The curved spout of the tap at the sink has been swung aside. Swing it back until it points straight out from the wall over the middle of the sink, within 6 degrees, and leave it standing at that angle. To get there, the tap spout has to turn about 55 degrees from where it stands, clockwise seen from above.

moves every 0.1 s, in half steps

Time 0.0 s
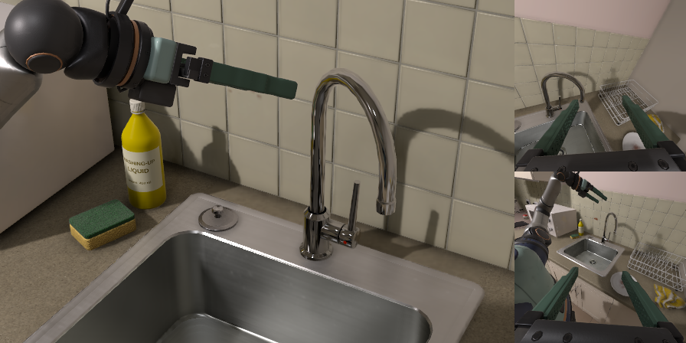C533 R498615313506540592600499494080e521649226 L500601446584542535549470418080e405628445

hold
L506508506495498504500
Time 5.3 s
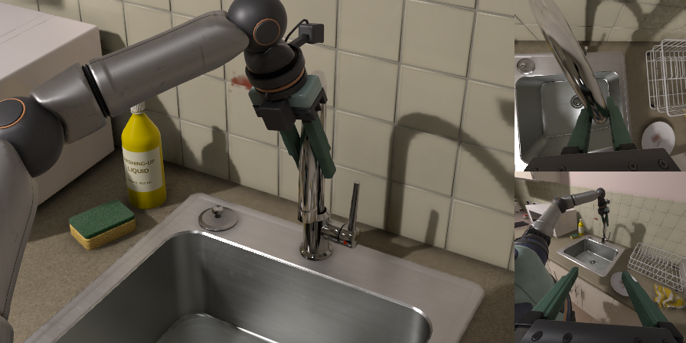C533 R498615313506540592600499494080e521649226 L516649479532594512581479445024e434615446

L445504509502536501500
L446504512502536501500
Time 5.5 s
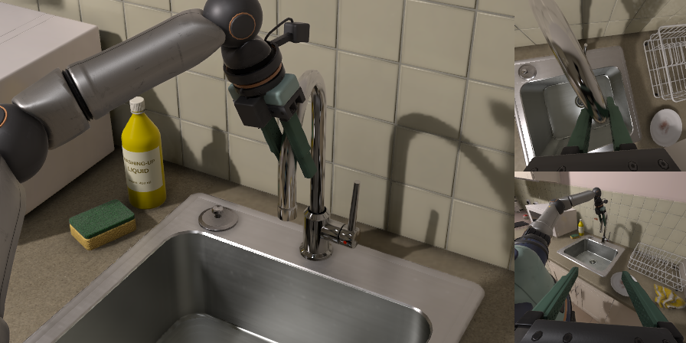C533 R498615313506540592600499494080e521649226 L510649480534594508573479435024e429618447

L448504513501534503500
L454504514501530503500
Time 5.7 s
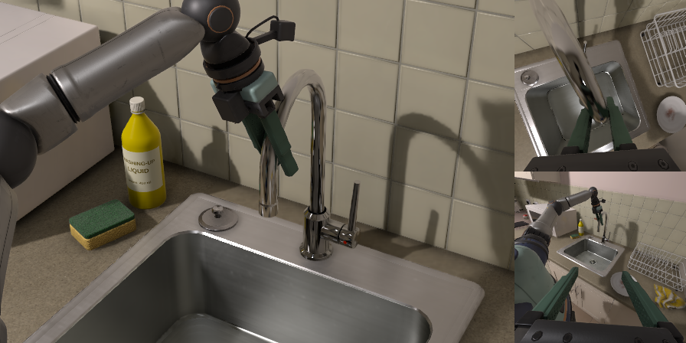C533 R498615313506540592600499494080e521649226 L505649482535594504564479426024e426620447

L466504510501524503500e494526506
L473504507501516503500e504538509
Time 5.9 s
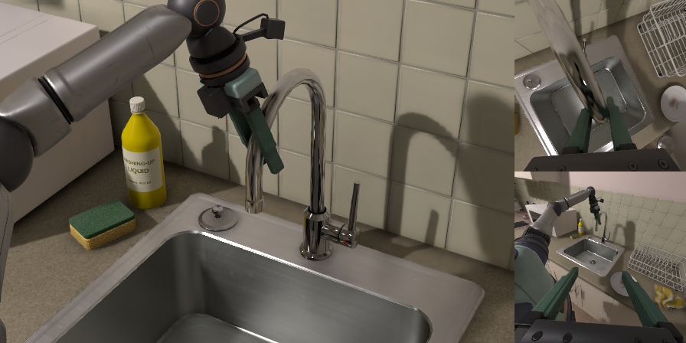C533 R498615313506540592600499494080e521649226 L501649484535594501557480420024e425622448

L478504505499510502500e503532507
Le496516502
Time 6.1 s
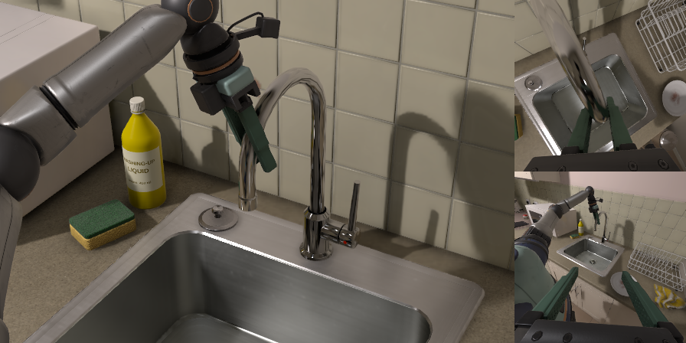C533 R498615313506540591600499494080e521649226 L500649485535594499553480418024e426625449

hold
hold
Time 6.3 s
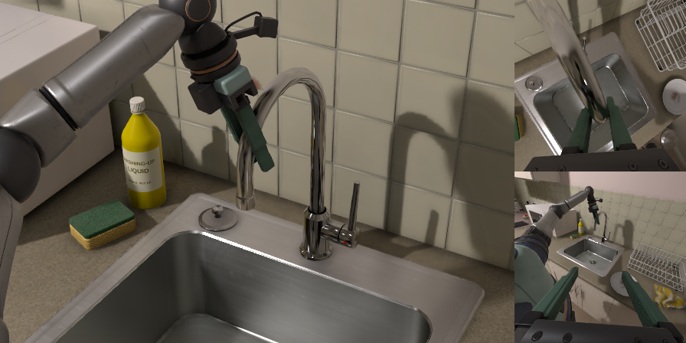C533 R498615313506540591600499494080e521649226 L499649485535594499553480418024e426626449

hold
L495504497499500502522
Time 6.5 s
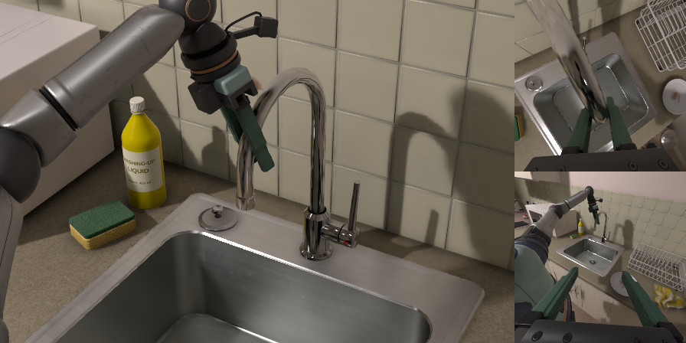C533 R498615313506540591600499494080e521649226 L499649485535594499553480418024e426626449

hold
hold
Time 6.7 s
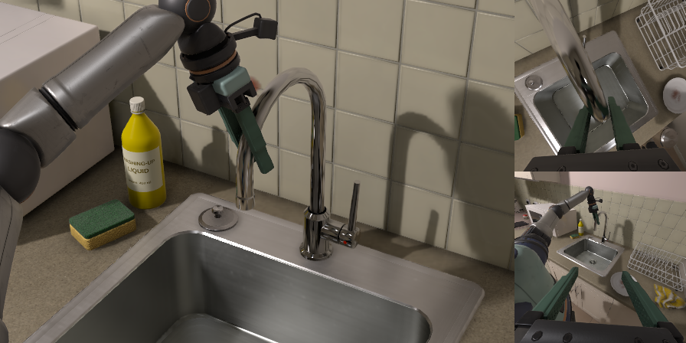C533 R498615313506540592600499494080e521649226 L499650485534594499553480417033e426626449

hold
hold
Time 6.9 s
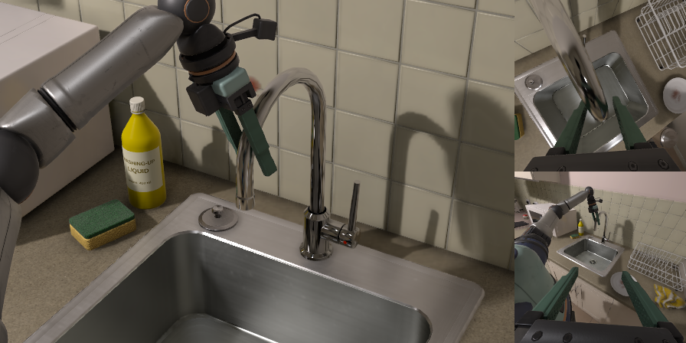C533 R498615313506540592600499494080e521649226 L499650485534594499553480418046e426626449

hold
L495492497500500500535
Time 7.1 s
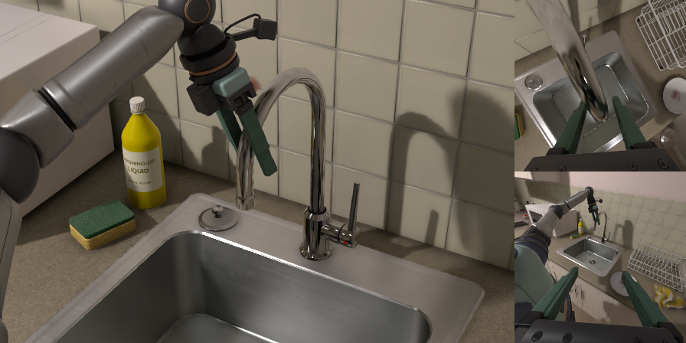C533 R498615313506540592600499494080e521649226 L499650485534594499553480418046e426626449

L485480493
L468464483
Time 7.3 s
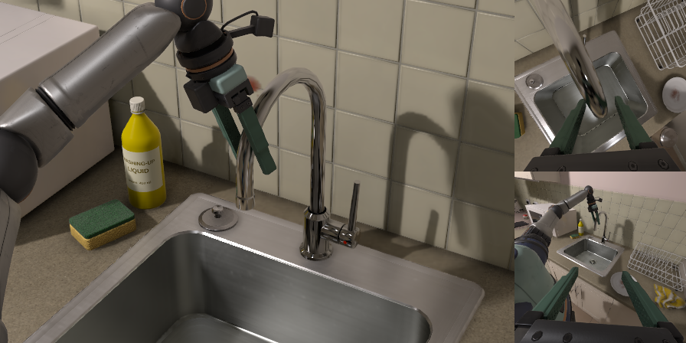C533 R498615313506540592600499494080e521649226 L498648484534594499553480418054e425626449

L449448472
L447448468
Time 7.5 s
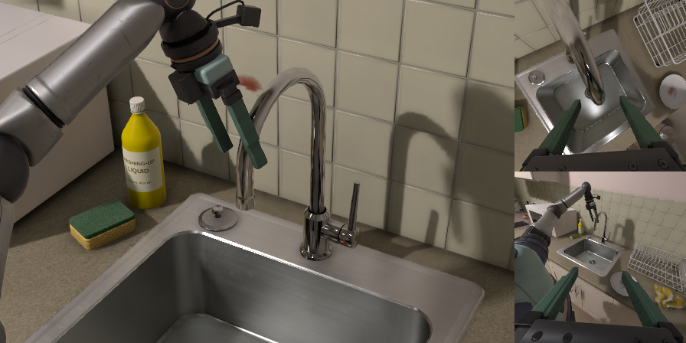C533 R498615313506540592600499494080e521649226 L492642481534594499553480418076e422627449

L462466474
L477482479
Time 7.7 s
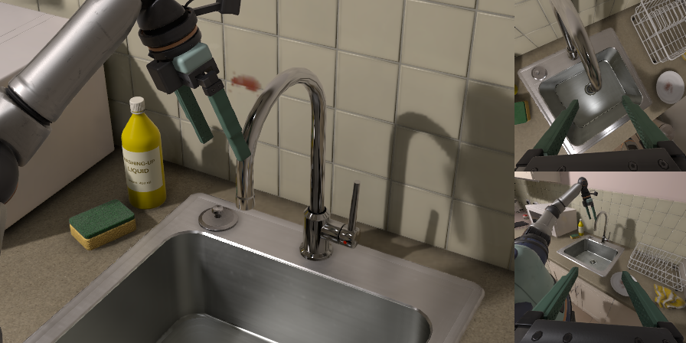C533 R498615313506540592600499494080e521649226 L487638478534594499553480418080e420627448

L481486481
L481486481
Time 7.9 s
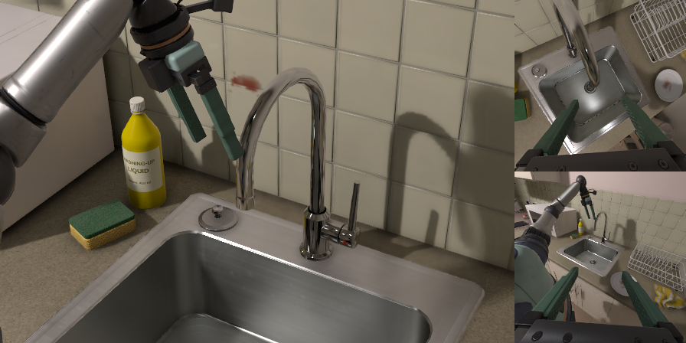C533 R498615313506540591600499494080e521649226 L485637476534594499553480418080e418628448

L483486482
L483486482e484494495
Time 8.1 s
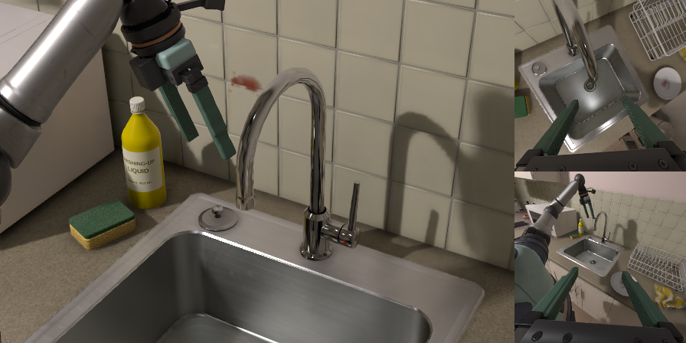C533 R498615313506540592600499494080e521649226 L483635474534594499553480418080e417628448

L483488478e478490494
L481486474e472490492
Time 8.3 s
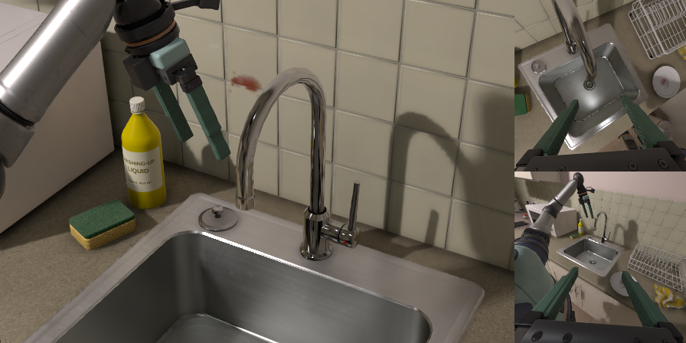C533 R498615313506540592600499494080e521649226 L481634473534594500553481418080e415628448

L481488474500502500500e474492493
L483492478e478492494
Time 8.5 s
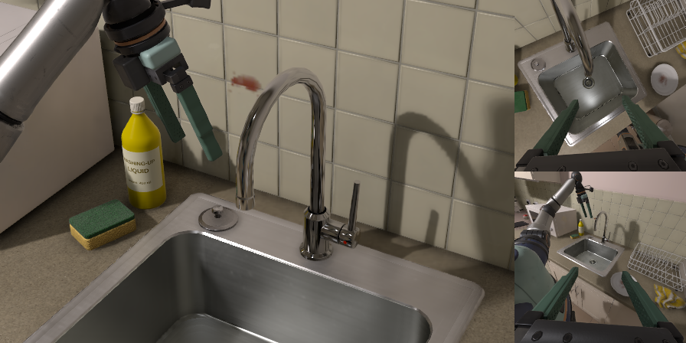C533 R498615313506540592600499494080e521649226 L478633470534594500553481417080e412627447

L491496488e484496495
hold
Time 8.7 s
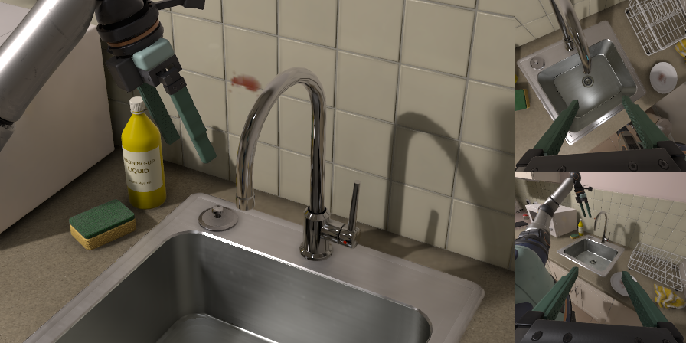C533 R498615313506540592600499494080e521649226 L477632468534594500553481418080e411626447

hold
hold
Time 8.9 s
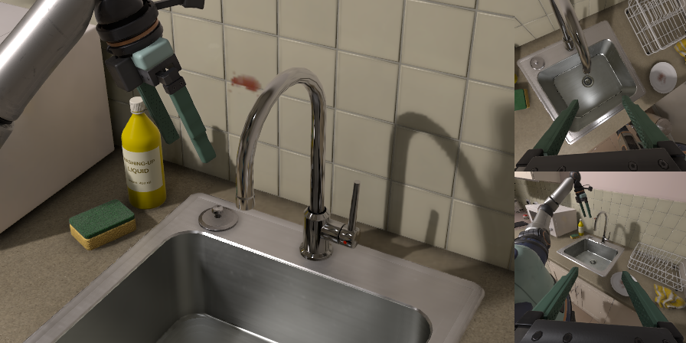C533 R498615313506540592600499494080e521649226 L477632468534594500553481417080e411626447

hold
hold
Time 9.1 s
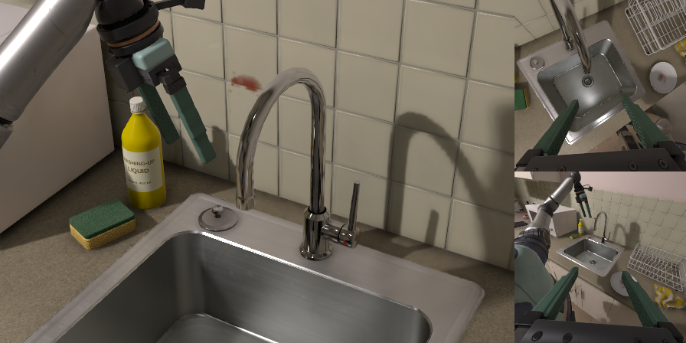C533 R498615313506540592600499494080e521649226 L477632468534594499553481418080e411626447

hold
hold
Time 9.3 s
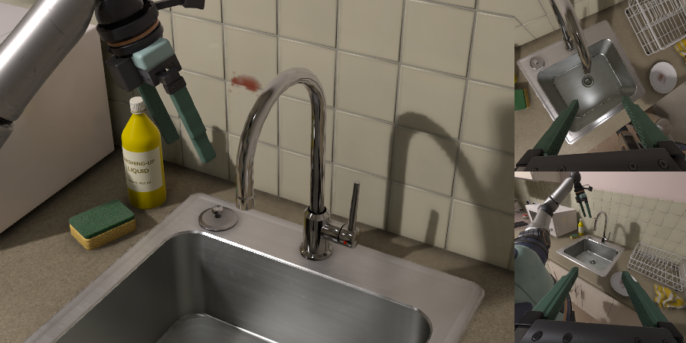C533 R498615313506540592600499494080e521649225 L477632468534594499553481417080e411626447

hold
hold
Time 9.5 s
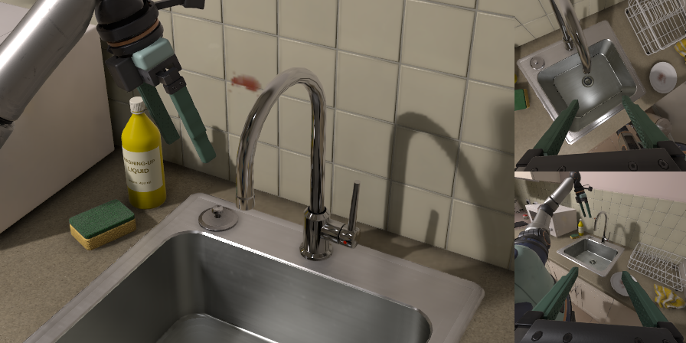C533 R498615313506540592600499494080e521649225 L477632468534594499553481417080e411626447

hold
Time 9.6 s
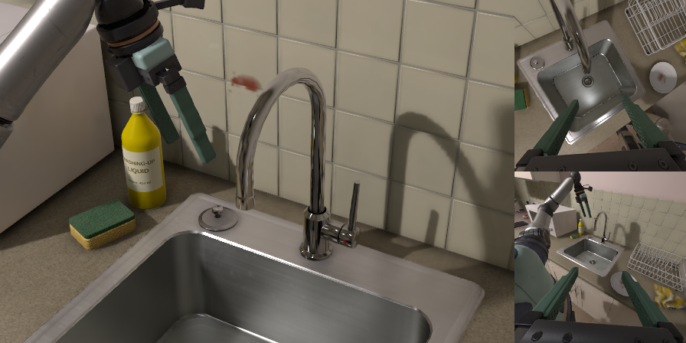C533 R498615313506540592600499494080e521649225 L477632468534594499553481417080e411626447

hold
hold
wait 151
done
